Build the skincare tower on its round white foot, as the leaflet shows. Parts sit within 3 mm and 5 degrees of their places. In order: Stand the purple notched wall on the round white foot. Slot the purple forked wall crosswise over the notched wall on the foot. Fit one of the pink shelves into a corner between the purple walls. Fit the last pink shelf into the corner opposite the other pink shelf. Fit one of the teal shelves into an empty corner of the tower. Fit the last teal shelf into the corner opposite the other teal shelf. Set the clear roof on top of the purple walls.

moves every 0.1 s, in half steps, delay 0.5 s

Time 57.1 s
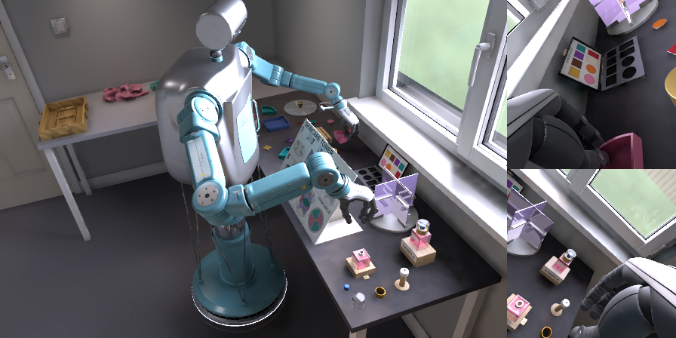C536 R551696457500600500598500522021t515529625i521565626m504565625e460668449 L585751653500600501425499566000t516463624i521450625m504450625e502687690

hold
L504486489500496500500
L509468477500490498500
L515450464500482498500
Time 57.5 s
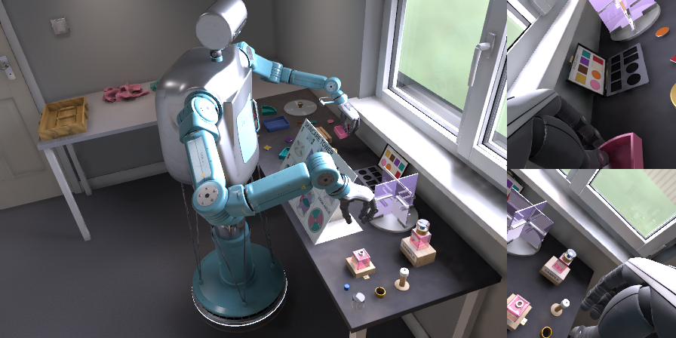C536 R552696457500600500598500522021t515529625i521565626m504565625e460668449 L585748653499600500425499566000t516463624i521450625m504450625e502686691

L518436453500478500500
L523426444500474500500
L524422442500474500500
L521426444500474500500
L518434451500476500500
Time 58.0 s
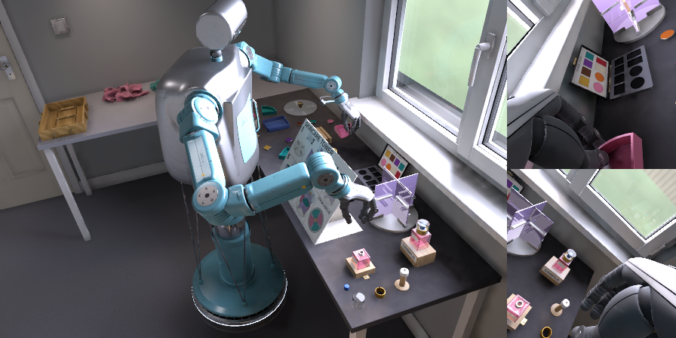C536 R552696457500600500598500522021t515529625i521565626m504565625e460668449 L586744651500600500422500563000t516463624i521450625m504450625e502685692

L514450462500482500500
L511466475500488500500
L506484489
L501494496
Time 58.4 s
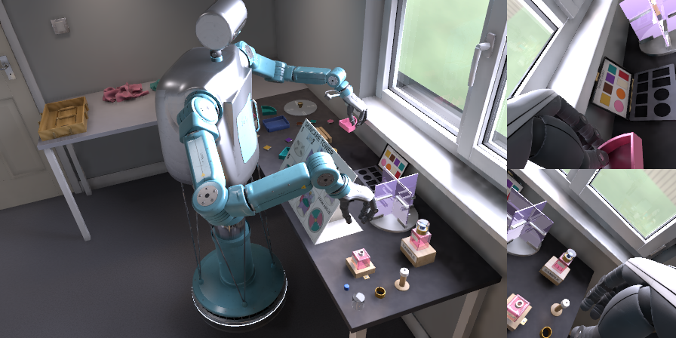C536 R552696457500600500598500522021t515529625i521565626m504565625e460668449 L591729640500600500412500548000t516463624i521450625m504450625e508685688

hold
hold
B503498496
B509495485
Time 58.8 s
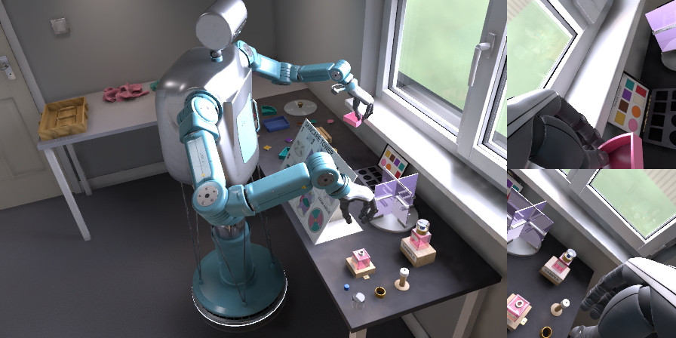C536 R552696457500600500598500522021t515529625i521565626m504565625e460668449 L594718631500600501406500535000t516463624i521449625m504450625e514686682

B518490469
B527484453
B534479442
B537477435
B538477433
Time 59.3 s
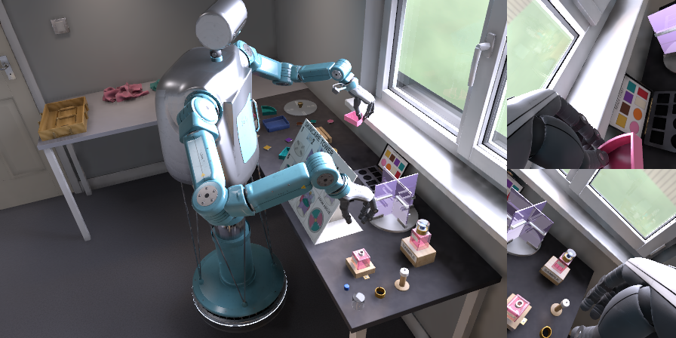C536 R551696457500600500598500521021t515529625i521565626m504565625e460668448 L594717630500600501407500536000t516463624i521450625m504450625e516685681

B536478435
Lm500505497 B533480442
B527484453
B519489467
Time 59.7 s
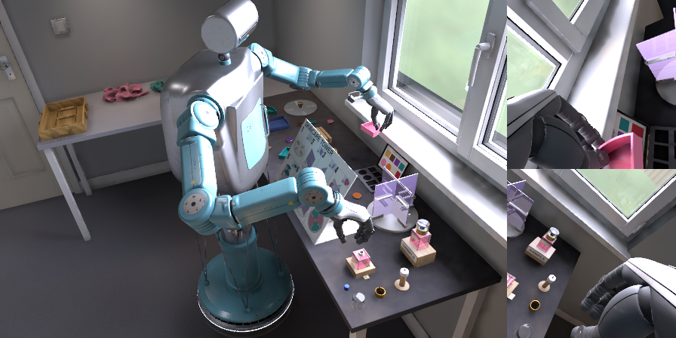C536 R543696435500600499600500508021t515529625i521565626m504565625e451668439 L609718601500600500412500548000t516463624i521450625m504450625e537685663

B509494483
hold
hold
hold
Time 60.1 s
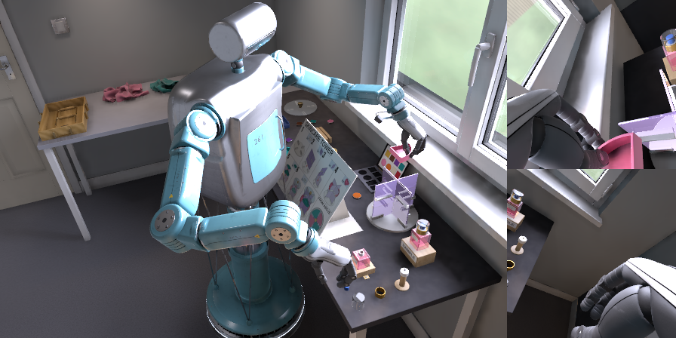C536 R526696405500600500599500489021t515529625i521565626m504565625e437668427 L623718555500600501423500564000t516463624i521450625m504450625e565685629

hold
hold
hold
hold
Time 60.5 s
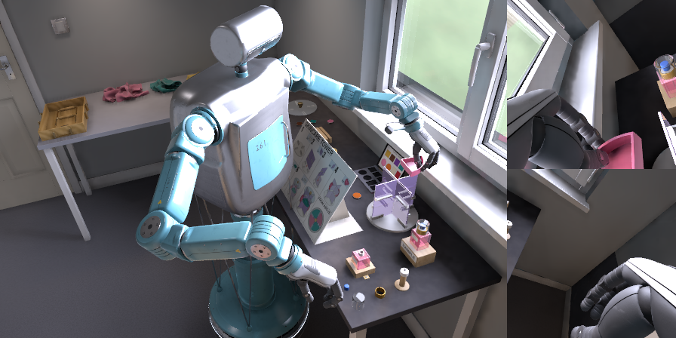C536 R519696395500600500598500482021t515529625i521565626m504565625e431668423 L625718539500600501427500569000t516463624i521449625m503450625e572685617

hold
L500500497
L498504487500494500500
L499508474500490500500
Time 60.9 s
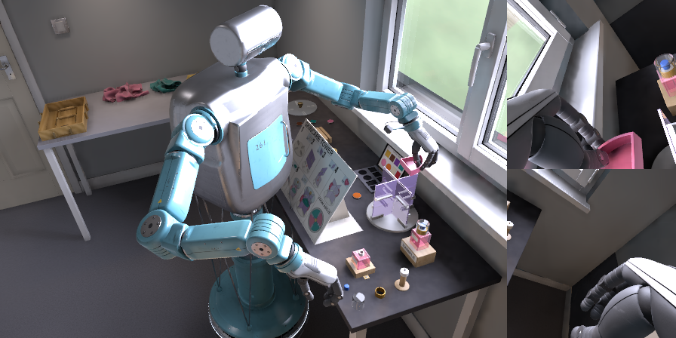C536 R519696396500600500598500482021t515529625i521565626m504565625e431668424 L625718540500600501427500569000t516463624i521449625m503450625e572685618

L500510461500486500500
L498510455500482500500
L496510459500484500500
L499508471499490498500
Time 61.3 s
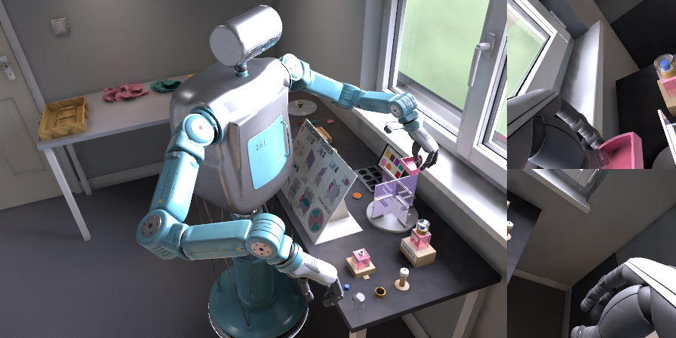C536 R519696396500600500598500482021t515529625i521565626m504565625e431668424 L625718539500600501427500568000t516463624i521449625m503450625e572685617

L500506486499494498500
hold
hold
hold
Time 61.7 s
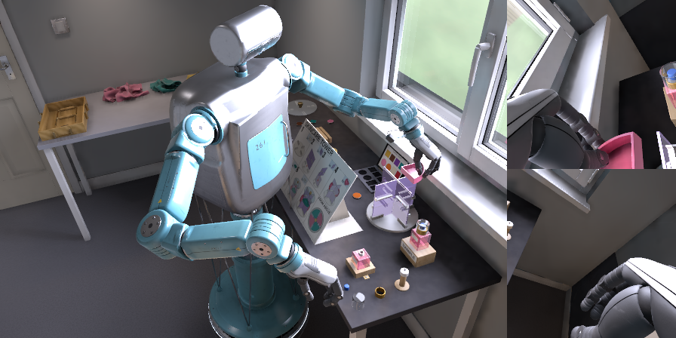C536 R519696396500600500598500482021t515529625i521565626m504565625e431668424 L624720531500600500420500560000t516463624i521449625m503450625e573689610

hold
hold
L501500502
hold
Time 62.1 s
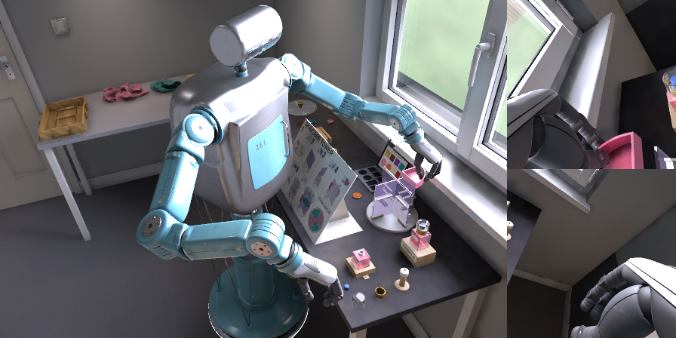C536 R519696396500600500598500482021t515529625i521565626m504565625e431668424 L624721528501600500418501557000t516463624i521449625m503450625e572690605

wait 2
L500520500500504503500
L498542501499506506500
L497560500
L499568498498502501500
L499578498
L498582501
L498568501
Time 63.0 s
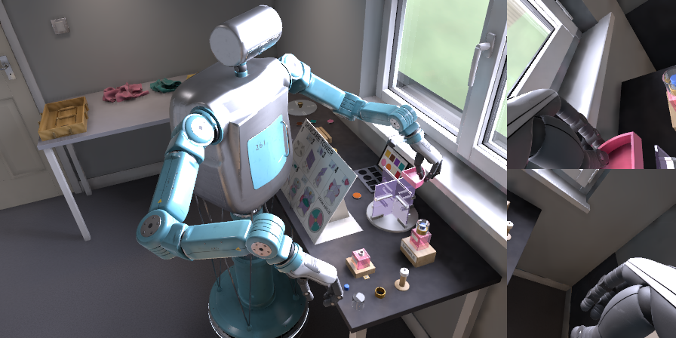C536 R519696396500600500598500482021t515529625i521565626m504565625e431668424 L625722528500600500418500557000t516463624i521449625m503450625e572690606

L498548501
L500524500
L500508500
hold
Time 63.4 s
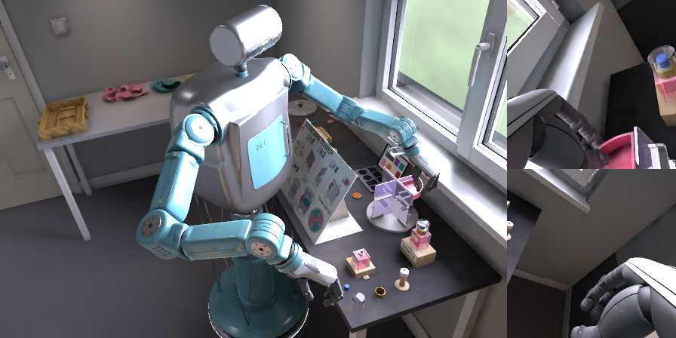C536 R519696396500600500598500482021t515529625i521565626m504565625e431668424 L624737528498600499419499559000t516463624i521449625m503450625e569695606

hold
hold
hold
L500498500
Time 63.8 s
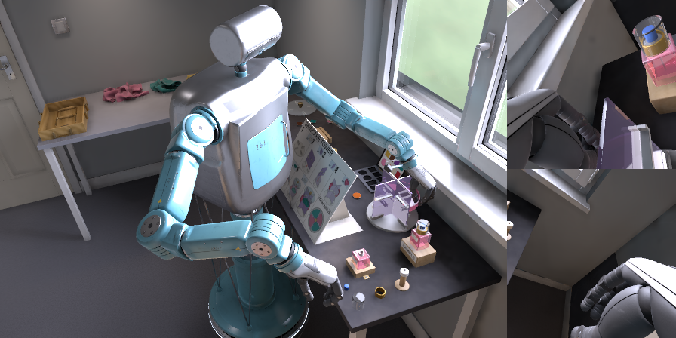C536 R519696396500600500598500482021t515529625i521565626m504565625e431668424 L624748528498600499419499559000t516463624i521449625m503450625e566698605

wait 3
L496504501
L492508503
L491508504
L493508505
L495510503
L498514501
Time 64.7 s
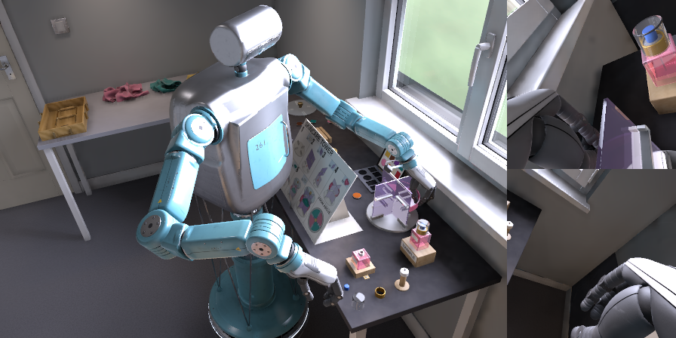C536 R519696396500600500598500482021t515529625i521565626m504565625e431668424 L624748528498600499419499559000t516463624i521449625m503450625e566698605

L500516500
L500514500
hold
hold
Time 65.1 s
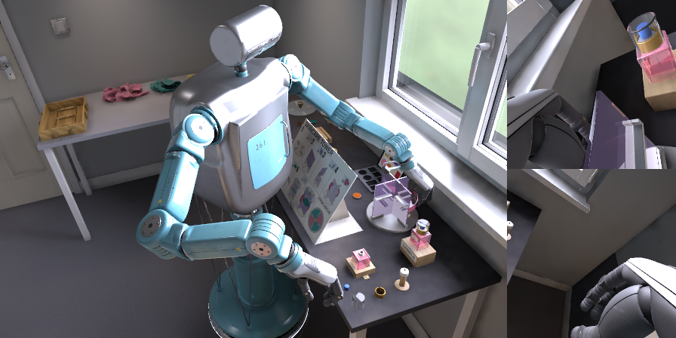C536 R519696396500600500598500482021t515529625i521565626m504565625e431668424 L622750529498600499419499559000t516463624i521449625m503450625e565699606

hold
Lt500494499i500504499m501502499
Lt500501500i500501500m500501500
Li500499500m500499500
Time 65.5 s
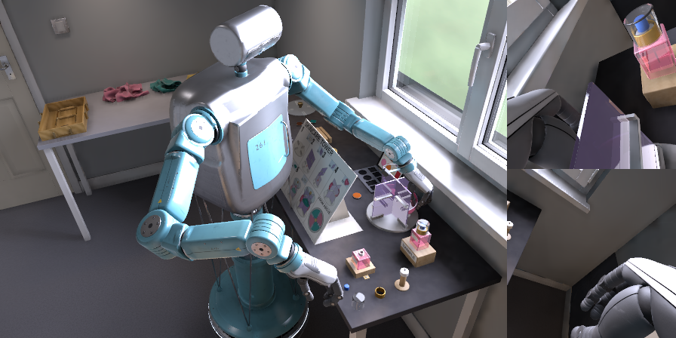C536 R519696396500600500598500482021t515529625i521565626m504565625e431668424 L623752529498600499419499559000t516463624i521449625m503450625e564699605

Lt500502500i500499500m500499500
Lt500502499i500498499m500498499
Lt500503500i500497500m500497500
Lt500506500i500488500m500489500
Lt500504500i500490500m500490500
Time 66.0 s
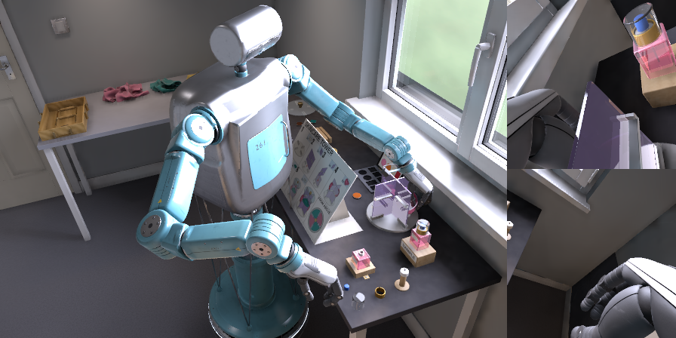C536 R519696396500600500598500482021t515529625i521565626m504565625e431668424 L623752529498600499419499559000t515463625i521448626m504449625e564699605

Lt500502500i500494500
hold
L500492500
L500476500
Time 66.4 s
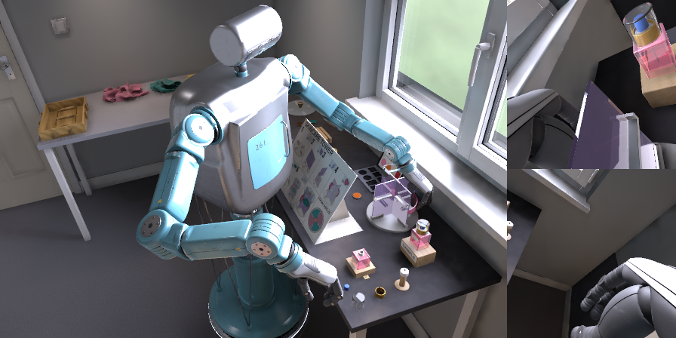C536 R519696396500600500598500482021t515529625i521565626m504565625e431668424 L622752529498600499419499559003t515465624i521447625m504447625e564699605

L502462499
L502454499
L500444500
L500428500
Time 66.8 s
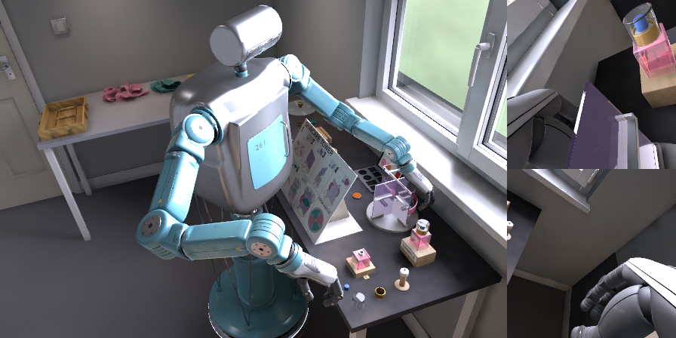C536 R519696396500600500598500482021t515529625i521565626m504565625e431668424 L622752529498600499419499559016t515469624i521438626m504437625e564699605

L500418500
L500412500
L500422500
L500442500
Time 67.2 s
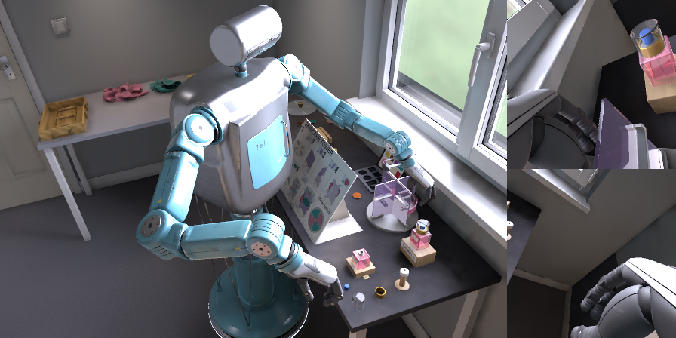C536 R519696396500600500598500482021t515529625i521565626m504565625e431668424 L622745529498600499419499559016t515469624i521438626m504437625e566698606

L500466500
L500486500
hold
hold
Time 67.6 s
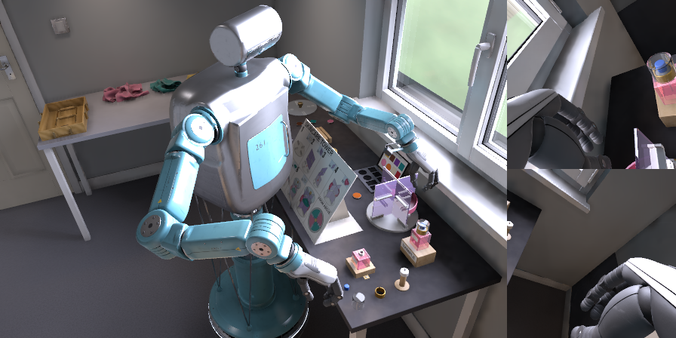C536 R519696396500600500598500482021t515529625i521565626m504565625e431668424 L622728529499600499419499559016t515469624i521438626m504437625e570693607

hold
R501500512500490500500 L495492513500506500500e504488519
R500500524500476500500 L488480528500514500500
R500500539500464500500 L482468547502522499500
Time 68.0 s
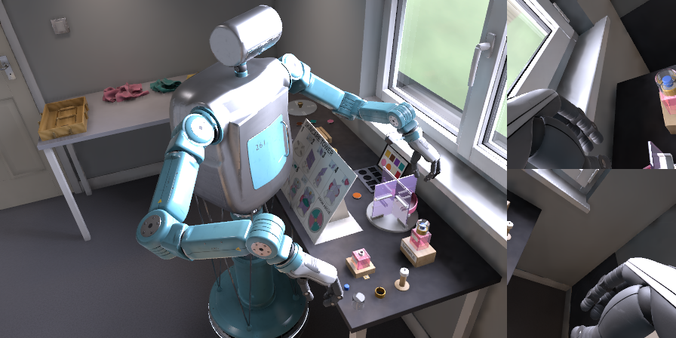C536 R519696396500600500598500482021t515529625i521565626m504565625e431668424 L622720529498600499419499559016t515469624i521438626m504437625e572690607

R500500549500454500500 L476460560502528499500
R501500553500448500500 L472454571500532500500
R501498558500444500500 L471450577500536500500
R501498560500442500500 L470450579500536500500
R501500558501444502500 L471450577500536500500
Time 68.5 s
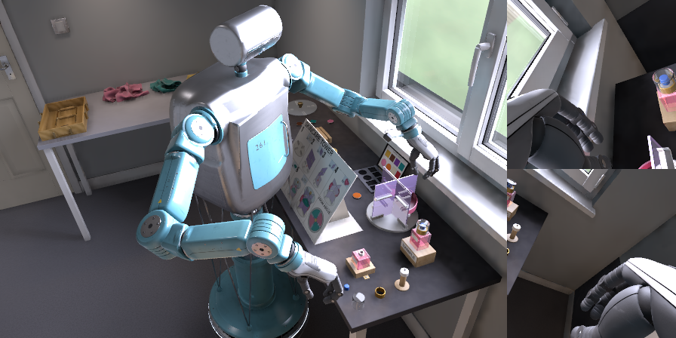C536 R519696398500600500600500490021t515529625i521565626m504565625e431668424 L621718532498600499422499563016t515469624i521438626m504437625e572688611

R501500553501448502500 L472452571500534500500
R500500549502452499500 L476458563500530500500
R500500539502462499500 L482468547501522502500
R500500524501476502500 L487478531501514502500
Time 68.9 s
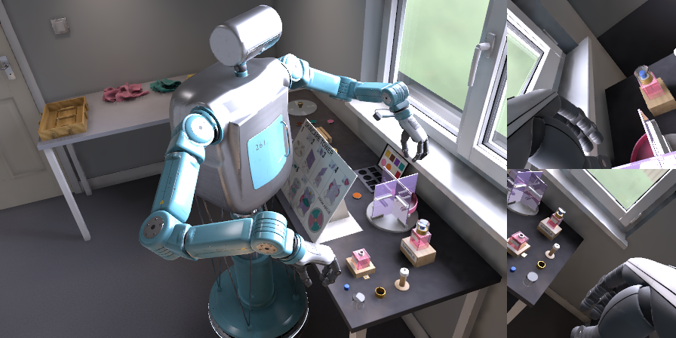C536 R519696410500600499596500527021t515529625i521565626m504565625e433669424 L616708546500600500439500579016t515469624i521438626m504437625e570680628

R501502512501488502500 L496490515
L499498506500502500500
R500500500500500500500
hold
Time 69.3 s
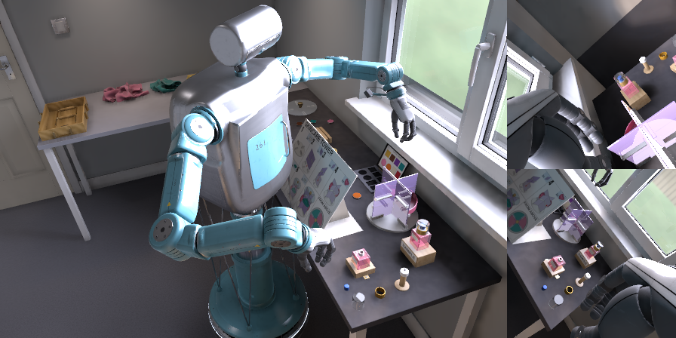C536 R519696421500600499578500562021t515529625i521565626m504565625e439671424 L610698561501600500460500592016t515469624i521438626m504437625e565664644

hold
B499502505
B496505513
B493508523
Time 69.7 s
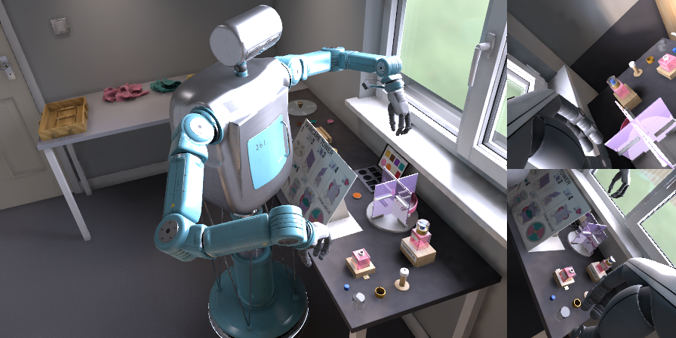C536 R519696425500600500570500571021t515529625i521565626m504565625e441672424 L608696565500600500466500594016t515469624i521438626m504437625e563659648

B491511532
B489513540
B487516548
B485519556
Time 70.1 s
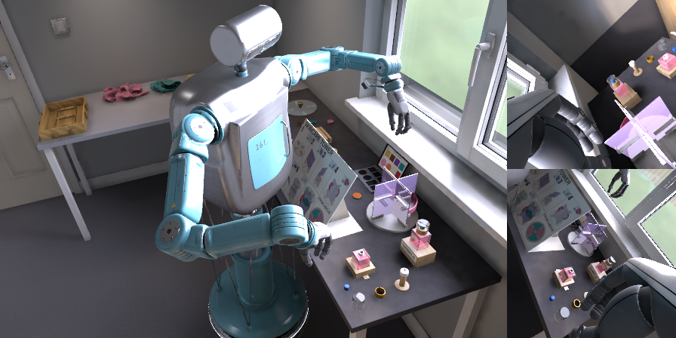C536 R520696425500600500570500572021t515529625i521565626m504565625e442672424 L608696567500600500465500594016t515469624i521438626m504437625e563659649

B483521562
B481522567
B479523572
B478524575
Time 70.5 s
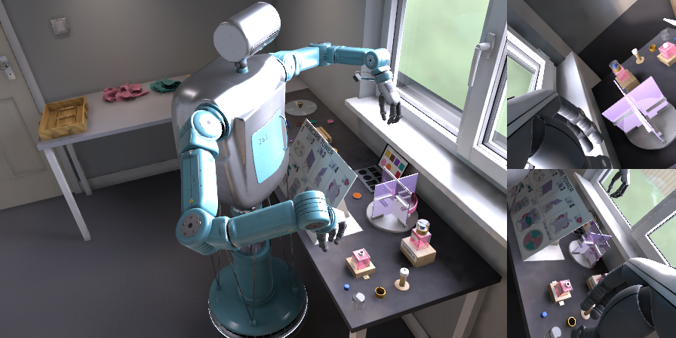C536 R533696438500600500562500579021t515529625i521565626m504565625e453672428 L605696589500600500455500589016t515469624i521438626m504437625e553659663

B478525578
B478526579
B477526579
B477526578
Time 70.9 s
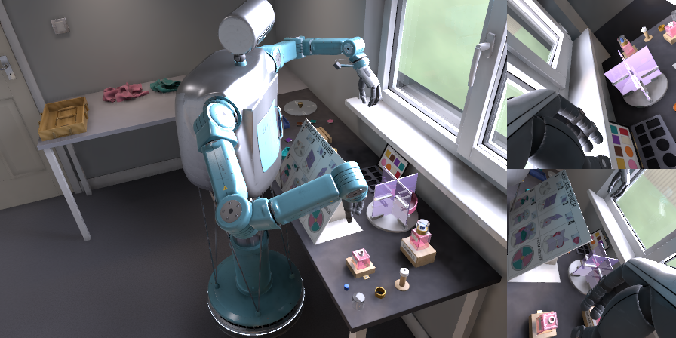C536 R552696466500600500545500589021t515529625i521565626m504565625e475672439 L593696627500600500438500579016t515469624i521438626m504437625e529659688

B478525576
B479524573
B481522569
B482521564
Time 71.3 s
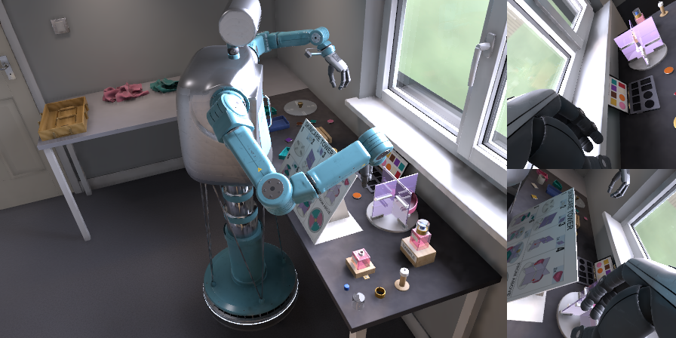C536 R568696503500600500522500597021t515529625i521565626m504565625e499672458 L569696670500600500421500562016t515469624i521438626m504437625e492659713

B484519558
B486517551
B488514543
B491512534
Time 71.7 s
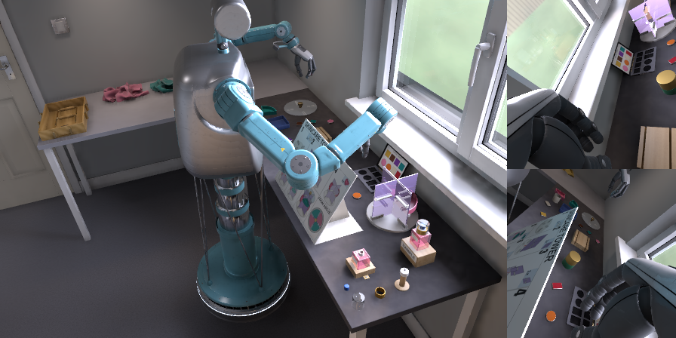C536 R574696542500600500499500600021t515529625i521565626m504565625e518672483 L536696704500600500409500542016t515469624i521438626m504437625e451659729

B493509526
B496506517
B498502508
B500501504
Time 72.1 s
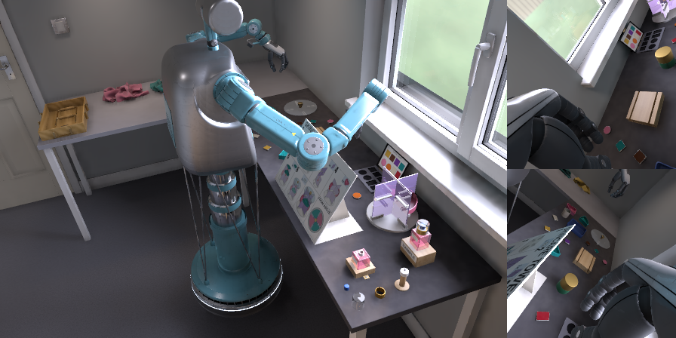C536 R572696570500600500482500598021t515529625i521565626m504565625e528672504 L507696724500600500403500526016t515469624i521438626m504437625e417659734

B503504510
B505508520
B506511530
B508514539
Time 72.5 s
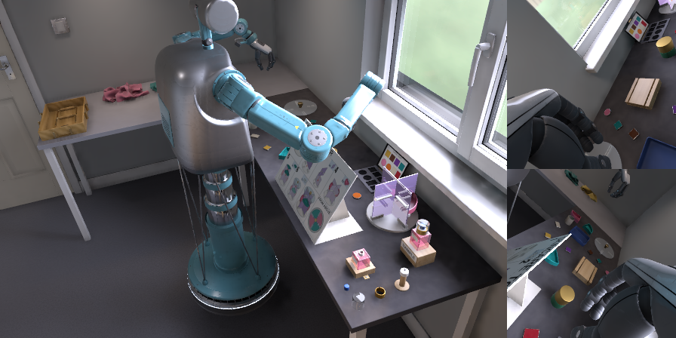C536 R570696582500600500475500597021t515529625i521565626m504565625e531672514 L495696731500600500402500519016t515469624i521438626m504437625e401659734

B510517547
B511520554
B512523560
B514525566
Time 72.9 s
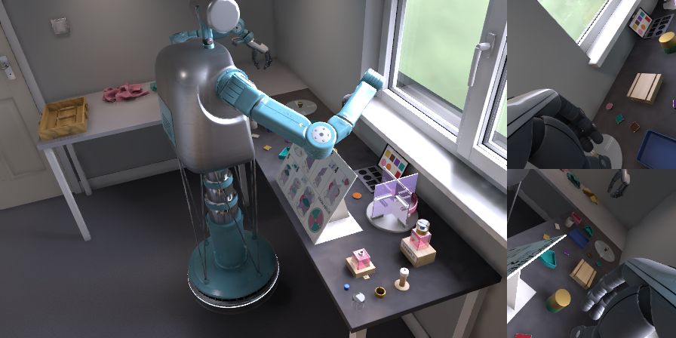C536 R572696590500600500471500596021t515529625i521565626m504565625e534672519 L490696735500600500401500514016t515469624i521438626m504437625e397659735

B515526570
B515528574
B515529577
B515529579
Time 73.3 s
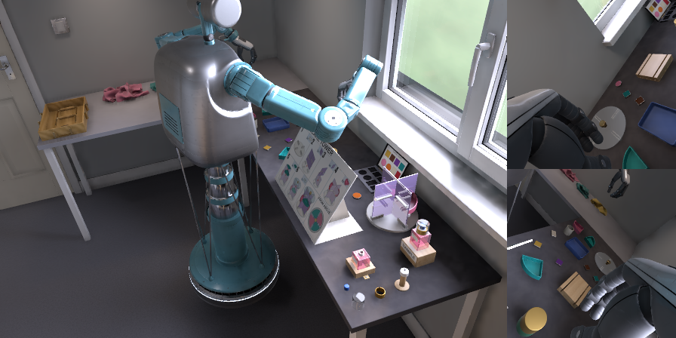C536 R573696620500600500457500590021t515529625i521565626m504565625e546672542 L470696751500600500400500499016t515469624i521438626m504437625e380659736

B515530580
B516530579
B516529577
B515527574
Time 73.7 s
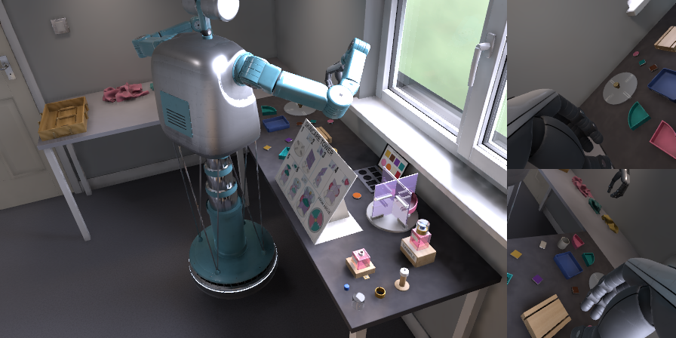C536 R566696663500600500438500578021t515529625i521565626m504565625e557672580 L437696768500600500403500477016t515469624i521438626m504437625e353659734

B514526571
B513525566
B512523560
B511520554
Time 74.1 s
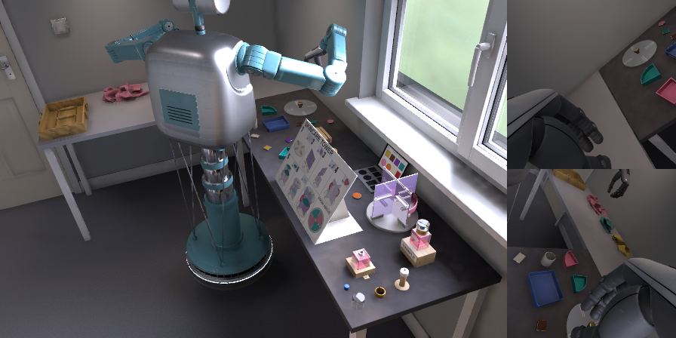C536 R548696708500600500421500561021t515529625i521565626m504565625e559672625 L396696778500600500411500454016t515469624i521438626m504437625e324659725

B510517547
B508514539
B506511530
B504507521
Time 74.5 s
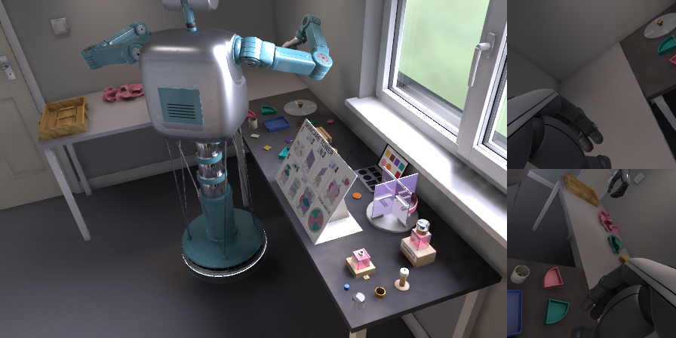C536 R523696742500600500410500543021t515529625i521565626m504565625e551672665 L360696779500600500423500436016t515469624i521438626m504437625e300659710

B503504512
hold
hold
hold
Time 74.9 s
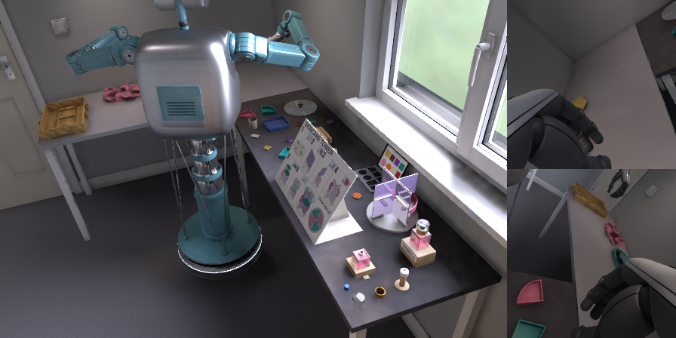C536 R504696761500600500405500530021t515529625i521565626m504565625e541672690 L338696775500600500432500426016t515469624i521438626m504437625e286659698

hold
hold
R489518495500488500500
R477538488500476500500
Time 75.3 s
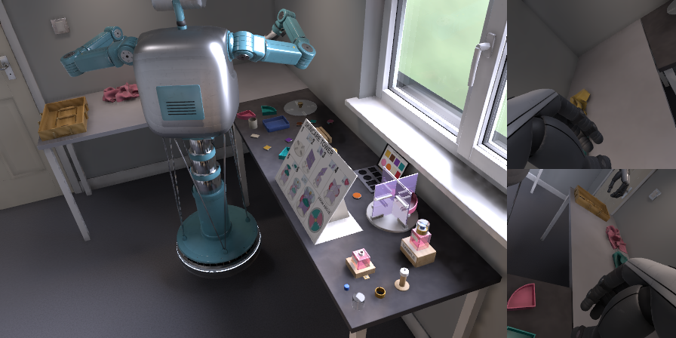C536 R499696765500600500404500527021t515529625i521565626m504565625e538672697 L333696774500600500435500424016t515469624i521438626m504437625e283659694

R464560482500462500500
R456574478500452500500
R449584475500446500500
R447588473500444500500
